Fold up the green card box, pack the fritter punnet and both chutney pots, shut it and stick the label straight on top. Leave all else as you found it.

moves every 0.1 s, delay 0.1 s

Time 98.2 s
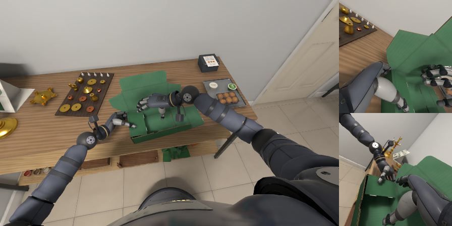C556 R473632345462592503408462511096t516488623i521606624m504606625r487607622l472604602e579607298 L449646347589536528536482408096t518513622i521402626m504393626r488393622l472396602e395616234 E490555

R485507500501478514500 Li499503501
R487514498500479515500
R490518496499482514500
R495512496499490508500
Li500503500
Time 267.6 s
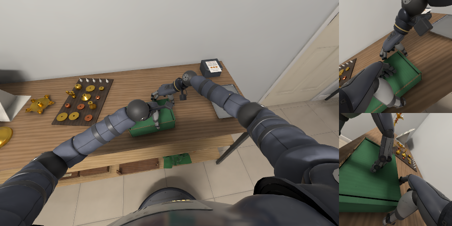C556 R487650377486599502402486513096t515488623i524603625m507606625r490540566l479540559e566593316 L482638342521597493507491401076t515499624i521407625m504408625r487407622l472407608e406605278 E490555

Ri498502500m498501500r498509538l501500525
R500501501r496541553l497523546
Rm498500500r496564542l491556540
Rm499500500r498557518l491559520
Ri500501500r502526501l496543497
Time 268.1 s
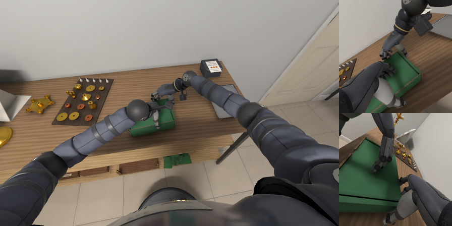C556 R487650377486599502402486513096t515488623i521605625m504607625r486587624l474574610e566593316 L482638342521597493507491401077t515499624i521407625m504407625r487407622l472407608e407605278 E490555

Rr501512498l501516494 Lr500500499
Rt500502501i500499500m500499500r501503499l501505497 Li500502500m500496501l500501501
R506489504t500515502i500490501m500491500r500494499l500491504 L495494499t500491500i500510500m500508501r500509500l500510501
R514471510t500517502i500485501m500488500r500490499l499488504 L489476498t500488500i500513500m500512500r500513500l500512501
R520458513i500486501m500488500r500489500l500488503e518479508 L480462499500503500500t500489500i500513500m500511499r500513500l500513500
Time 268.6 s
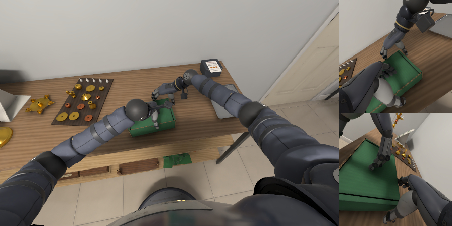C556 R489647378486599502402486512090t515496625i521599625m504602625r488600622l472594607e567593315 L481636341521597492507490401068t515495625i521413625m504410626r487412621l473414609e406605277 E490555

R521454512t500509500i500489500m500488500r500488500l500488501e518477508 L471462498503508502500t500490500i500505500m500512499r500511500l500505500
R525458512501503501500t500509500i500489500m500488500r500488500l500489500e521482503 L465466499505511504500t500497500i500505500m500505500r500505500l500504500
R529465512502508503500t500511500i500490500m500488500r500488500l500491500e528488496 L464468500505512504500t500498500i500504500m500505500r500504500
R537473513504513505500t500510500i500489500m500488500r500488500l500496500 L464468501504512504500t500497500m500503500r500501500l500501500
R543480513506517506500t500509500i500495500m500488500r500489500l500498500 L465468501505511504500t500500499i500499500m499500500
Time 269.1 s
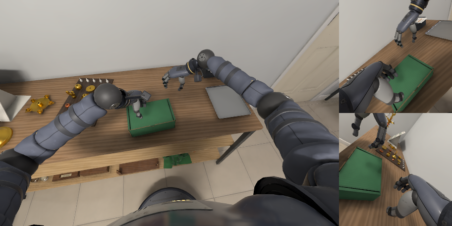C556 R503626385484599505403483520053t515513625i521580626m504583625r488582622l472576609e579583317 L464617341515599496491497400046t515485625i521425625m504423625r487425621l473423609e392595276 E490555

R547483512506520507500t500503500i500494500m500495500r500495500 L465468500505511503500t501492499i500504500m500502500
R546483512507521507500t500503500m500495500r500497500 L465469499505512503500t500498500i500501500m500501500
R545483513507521507500t500503499i500496500m500499500 L464469500505512504500t500493500i500504500m500502500
R545484513507521507500t501511498i500494499m500496499 L463469500505511504500t500501500i500499500
R546484513507521507500t500502500i500499500m500499500r500499500e530490477 L463468501505511504500t500501500
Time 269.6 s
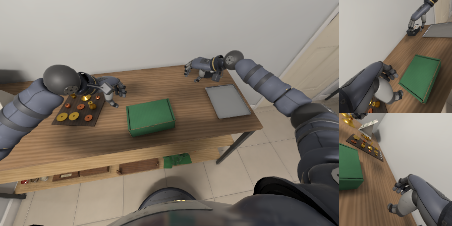C556 R527616393477594525420467551037t515521625i521572626m504573625r488574622l472575609e600582305 L445600341508600503470505405037t515479624i521427625m504426625r487425621l472423609e377582268 E490555

R545484512507521507500t500499500i500501500 L465469500505511504500
R545483512507521507500 L474477500503508503500
R545483513507521507500 L488490500501504501500
R545484514507521507500
R545485514507521508500
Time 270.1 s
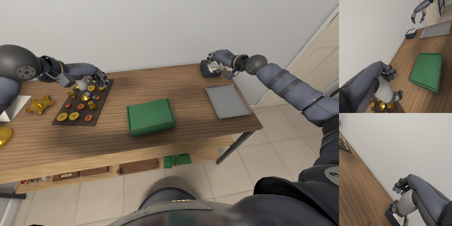C556 R552606401479586546450450571036t515522624i521572626m504572625r488573622l472575609e613577294 L431589341504600508456509411039t515480624i521426625m504426625r487425621l472423609e369573261 E490555

R544484513507520508500
R543484513507521507500 L500500499
R536487513510518507500
R525492513515513506500
R513498512519507505500
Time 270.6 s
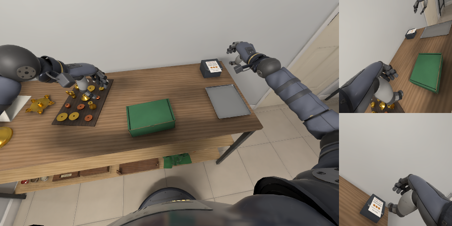C556 R573598408487574565484433573036t515521624i521572626m504572625r488573622l472575609e614586286 L431589341504600508456509410039t515480624i521426625m504426625r487425621l472423609e369573261 E490555

R504503512523503504500
R500505508518501503500
R499504503508501501500
hold
R499501500501500500500
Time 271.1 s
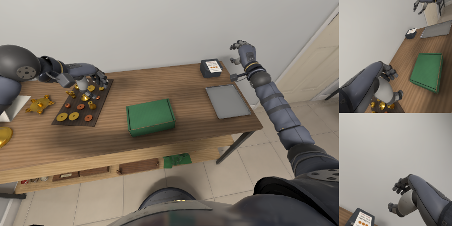C556 R576598413487553583491415553036t515521624i521572626m504572625r488573622l472575609e601603283 L431589341504600508456509410039t515480624i521426625m504426625r487425621l472423609e369573261 E490555

hold
hold
hold
R500501500 L500502500
R500506500e501506500 L500506500e499504500
R500513500e501514500 L500513500e498511500
